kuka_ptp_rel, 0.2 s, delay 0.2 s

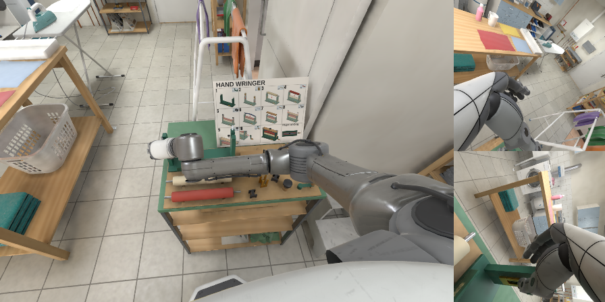R joints 45 24 -72 93 7 -42 3, 662 64 129, 64 -8 -76, 17 98 4, 36, tips 14 25 134, 25 77 136, 7 77 136, -11 77 131. L joints 65 82 -22 120 -108 80 -40, 591 239 644, 61 -69 -39, -58 -72 37, 104, tips 9 10 133, 25 -112 135, 6 -113 135, -11 -113 131. Torso joints 884. Base. Head -17 52. Camera 128 -20 755, 59 -18 -79, -29 -96 0

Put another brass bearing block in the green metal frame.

R: PTP_REL {A1 -0.04, A2 0.04, A3 0.00, A4 0.13, A5 -0.03, A6 -0.07, A7 0.02}
R: GRIP(35.8)
